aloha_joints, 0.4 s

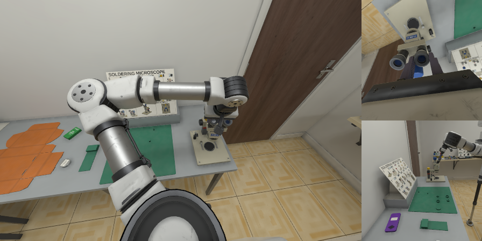R joints -36 108 73 133 90 89 92, 600 -204 299, 41 -8 -91, 19 98 0, 35. Torso joints 635. Base. Camera 250 -11 678, 69 -9 -72, -13 -99 0
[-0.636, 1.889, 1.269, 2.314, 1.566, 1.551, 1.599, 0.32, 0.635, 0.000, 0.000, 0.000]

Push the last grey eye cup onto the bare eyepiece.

[-0.635, 1.885, 1.281, 2.315, 1.577, 1.546, 1.599, 0.46, 0.635, 0.000, 0.000, 0.000]
